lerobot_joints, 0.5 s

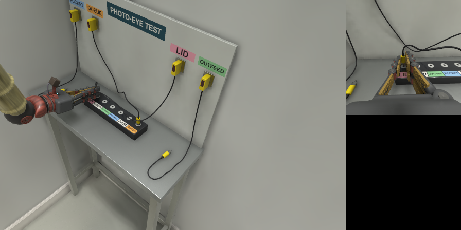R joints -35 36 58 67 -129 65 -15, 729 256 71, 96 -19 -22, -19 -98 1, 14. Torso joints 341. Camera 173 -290 663, 70 24 -68, 43 -89 13
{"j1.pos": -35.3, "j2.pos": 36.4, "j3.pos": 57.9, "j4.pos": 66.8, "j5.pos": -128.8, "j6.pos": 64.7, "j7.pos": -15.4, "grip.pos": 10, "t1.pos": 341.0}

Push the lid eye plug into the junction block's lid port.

{"j1.pos": -35.1, "j2.pos": 37.2, "j3.pos": 57.8, "j4.pos": 66.5, "j5.pos": -128.8, "j6.pos": 63.4, "j7.pos": -15.2, "grip.pos": 0, "t1.pos": 340.8}
